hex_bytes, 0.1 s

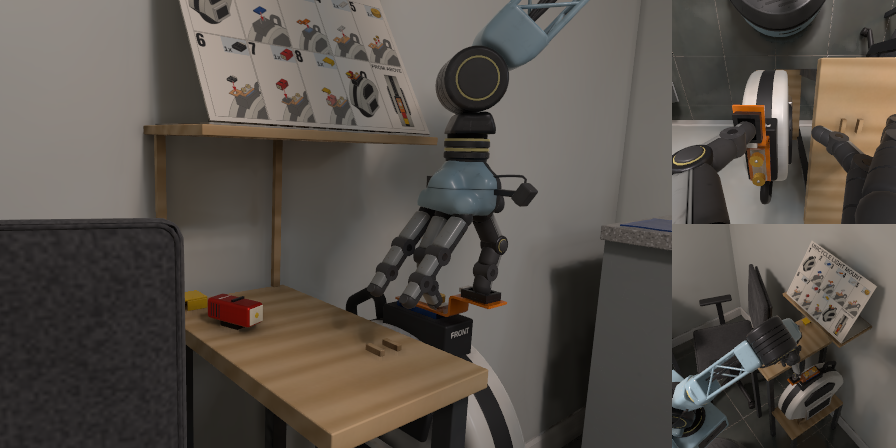R 178 188 694, 2 100 0, -81 1 -59, 74, tips 0 -50 174, 30 125 157, 0 47 178, -30 124 157. Base. Camera 1059, 1 15 99, 100 -3 0

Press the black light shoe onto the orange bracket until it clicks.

800800800800800800842800800800800800800800800800800800800800800800
